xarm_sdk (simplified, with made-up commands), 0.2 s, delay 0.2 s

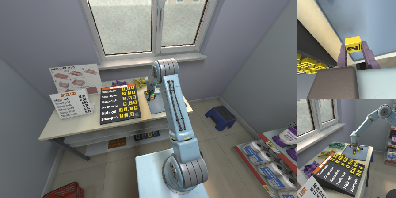R 639 20 75, 8 0 -100, -16 -99 -1, 32. Camera 18 168 732, 67 -14 -73, -21 -98 0
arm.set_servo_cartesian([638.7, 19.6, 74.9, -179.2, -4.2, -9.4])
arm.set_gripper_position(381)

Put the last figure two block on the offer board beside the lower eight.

arm.set_servo_cartesian([611.3, 52.4, 79.7, -177.1, -6.0, -27.3])
arm.set_gripper_position(17)
